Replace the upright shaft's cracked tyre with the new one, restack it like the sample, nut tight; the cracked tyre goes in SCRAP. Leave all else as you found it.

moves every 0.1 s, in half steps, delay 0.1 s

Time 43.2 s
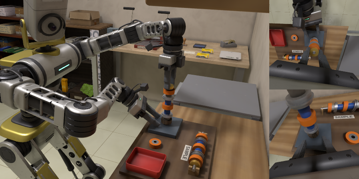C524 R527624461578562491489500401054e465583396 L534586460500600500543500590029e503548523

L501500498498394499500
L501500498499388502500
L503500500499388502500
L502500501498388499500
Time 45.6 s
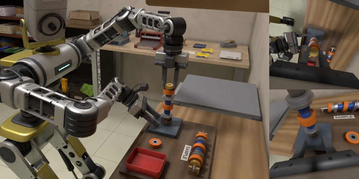C524 R527624461578562491489500401054e465583396 L534586460500600500599500485029e494533520

L501500498500434500500
hold
hold
L501500498500500500500
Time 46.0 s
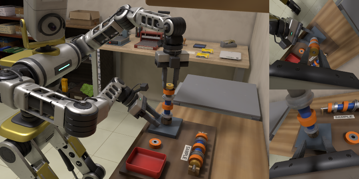C524 R527624461578562491489500401054e465583396 L534586460500600500599500514029e493533520

hold
L501500498500502500513
L501500498500506500500
L500502500500518500500
L502504501500554500500
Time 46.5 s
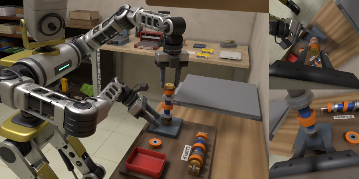C524 R527624461578562491489500401054e465583396 L534586460500600500600500507042e494533520

L503502500500592500500
L503502500500608500500e507510504
L503502500502610501500
L501502498502612501500
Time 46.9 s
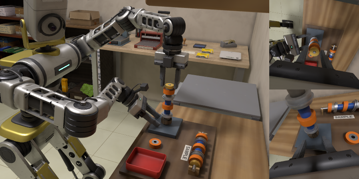C524 R527624461578562491489500401054e465583396 L534586460500600500578500438042e495535521

L503502500500612500500
L503502500500612500500
L501502498500610500500
L501502498500610500500
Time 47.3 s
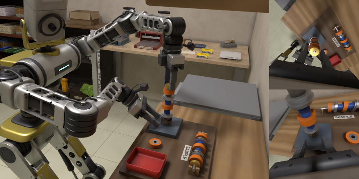C524 R527624461578562491489500401054e465583396 L534586460500600500506500400042e498538522

L502502501500612500500
L503502500500612500500
L501502498500612500500e504506501
L501502498502610501500
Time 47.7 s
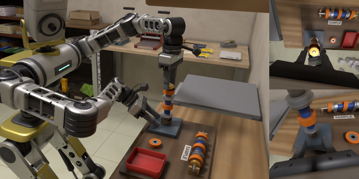C524 R527624461578562491489500401054e465583396 L534586460500600500430500429042e499541523

L503500500502610501500
L503502500500612500500
L502502501500612500500
L501502498500612500500
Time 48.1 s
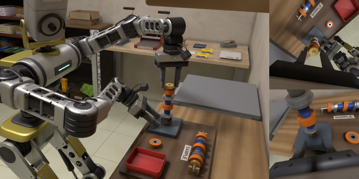C524 R527624461578562491489500401054e465583396 L534586460500600500400500505042e501543523

L501500498500612500500
L503502500500610500500
L503502500500610500500
L503502500502612501500e501504498
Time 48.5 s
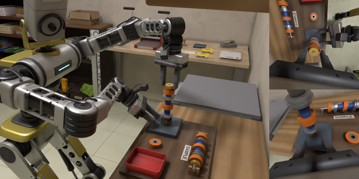C524 R527624461578562491489500401054e465583396 L534586460500600500436501577042e502546523

L501502498502612501500
L501502498500612500500
L503502500500612500500
L503500500500610500500
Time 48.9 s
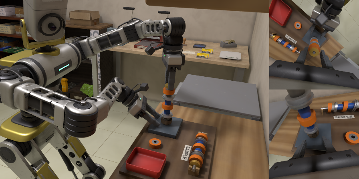C524 R527624461578562491489500401054e465583396 L534586460500600500515500599042e503548523

L501502498500602500500
L500502500500566500500
hold
hold
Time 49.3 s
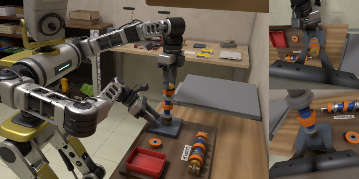C524 R527624461578562491489500401054e465583396 L534586460500600500560500580042e503549523

hold
L503502500500494500460
L503502500500482500460
L501500498502444501460
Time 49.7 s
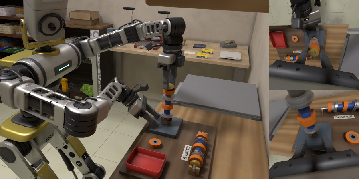C524 R527624461578562491489500401054e465583396 L534586460500600500555500583029e503549523

L501500498502408501500
L501500498500392500500e494486500
L503500500500390500500
L503500500500388500500
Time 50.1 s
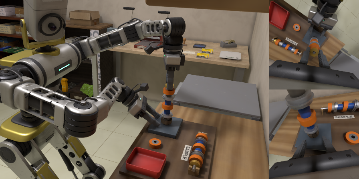C524 R527624461578562491489500401054e465583396 L534586460500600500484500599029e502547523

L503500500500388500500
L502500501500388500500
L502500501500388500500
L502500501500388500500
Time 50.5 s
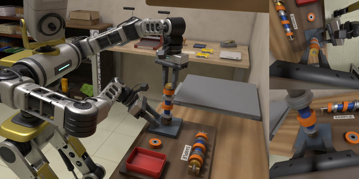C524 R527624461578562491489500401054e465583396 L534586460500600500416500554029e502545523

L502500501500388500500e492484501
L502500501500388500500
L500500503500388500500
L500500503500390500500
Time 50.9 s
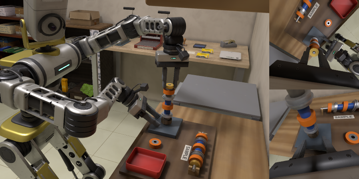C524 R527624461578562491489500401054e465583396 L534586460500600500404500473029e500542523

L499500502500390500500
L499500502500388500500
L499500502500388500500
L499500502500388500500e490484497
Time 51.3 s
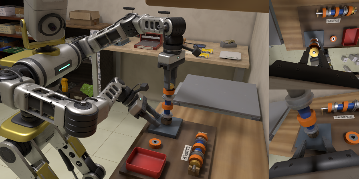C524 R527624461578562491489500401054e465583396 L534586460501600500455500411029e499540523

L499500502499388502500
L497500500499390502500
L497500500499390502500
L497500500499388502500
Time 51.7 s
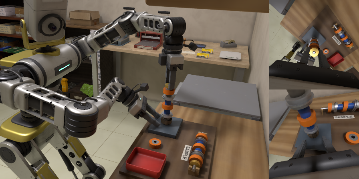C524 R527624461578562491489500401054e465583397 L534586460500600500536500407029e497537522

L498500499499388502500e488482495
L498500499500390500500
L498500499500390500500
L498500499500388500500
